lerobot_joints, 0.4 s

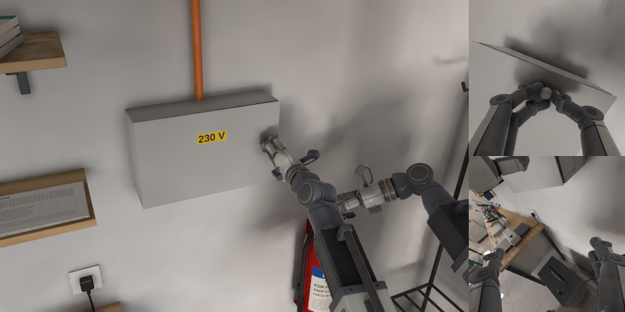R joints 8 107 94 58 -79 52, 647 -45 1176, 45 78 -44, 68 -62 -40, 126, tips 0 -75 146, 12 74 147, -12 74 147. L joints -11 111 109 -25 -23 42, 780 66 1316, 100 -3 0, -1 -32 -95, 1, tips 0 11 144, 12 -13 146, -12 -2 141. Torso joints 620. Camera -118 548 1833, 81 -35 -47, -39 -92 0
{"right_j1.pos": 7.5, "right_j2.pos": 107.5, "right_j3.pos": 94.2, "right_j4.pos": 57.9, "right_j5.pos": -78.8, "right_j6.pos": 52.1, "right_grip.pos": 100, "right_thumb_x.pos": 0.0, "right_thumb_y.pos": -74.9, "right_thumb_z.pos": 145.6, "right_index_x.pos": 11.5, "right_index_y.pos": 73.6, "right_index_z.pos": 146.7, "right_middle_x.pos": -11.5, "right_middle_y.pos": 73.6, "right_middle_z.pos": 146.7, "left_j1.pos": -11.3, "left_j2.pos": 110.9, "left_j3.pos": 108.5, "left_j4.pos": -25.3, "left_j5.pos": -23.1, "left_j6.pos": 42.3, "left_grip.pos": 1, "left_thumb_x.pos": 0.0, "left_thumb_y.pos": 10.6, "left_thumb_z.pos": 144.2, "left_index_x.pos": 11.5, "left_index_y.pos": -13.0, "left_index_z.pos": 145.6, "left_middle_x.pos": -11.5, "left_middle_y.pos": -1.5, "left_middle_z.pos": 140.8, "t1.pos": 620.4}

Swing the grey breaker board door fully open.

{"right_j1.pos": 7.5, "right_j2.pos": 107.5, "right_j3.pos": 94.0, "right_j4.pos": 57.9, "right_j5.pos": -78.8, "right_j6.pos": 52.1, "right_grip.pos": 100, "right_thumb_x.pos": 0.0, "right_thumb_y.pos": -74.9, "right_thumb_z.pos": 145.6, "right_index_x.pos": 11.5, "right_index_y.pos": 73.6, "right_index_z.pos": 146.8, "right_middle_x.pos": -11.5, "right_middle_y.pos": 73.6, "right_middle_z.pos": 146.8, "left_j1.pos": -5.7, "left_j2.pos": 112.9, "left_j3.pos": 68.5, "left_j4.pos": 15.6, "left_j5.pos": -24.0, "left_j6.pos": 4.4, "left_grip.pos": 0, "left_thumb_x.pos": 0.0, "left_thumb_y.pos": 0.5, "left_thumb_z.pos": 140.4, "left_index_x.pos": 11.5, "left_index_y.pos": -4.1, "left_index_z.pos": 142.8, "left_middle_x.pos": -11.5, "left_middle_y.pos": -4.7, "left_middle_z.pos": 142.8, "t1.pos": 620.6}
